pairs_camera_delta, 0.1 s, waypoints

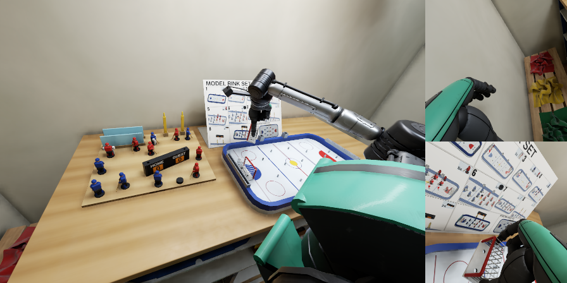R 167 -53 640, 7 85 53, 28 -52 80, 46, tips 15 5 124, 15 87 126, 6 45 62, -10 43 56, -22 42 51. L -522 265 -116, -10 82 56, 71 46 -54, 96, tips 15 12 123, 21 -106 124, 4 -106 125, -13 -107 122, -28 -104 102. Base. Head -46 29. Camera 439, 10 -82 -56

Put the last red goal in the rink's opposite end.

R: position x=+102 y=+4 z=+13 rotation rx=+0.8 ry=-7.5 rz=-5.1 grip=-15 thumb thumb_x=+1 thumb_y=+18 thumb_z=-1 index index_x=+2 index_y=-19 index_z=-1 middle middle_x=+0 middle_y=-1 middle_z=+1 ring ring_x=+0 ring_y=+0 ring_z=+0 little little_x=+0 little_y=+0 little_z=+0 | L: position x=+0 y=+0 z=+0 | base forward=+0 left=+0 turn_left=+0.0 | head pan=+0.2 tilt=+0.0
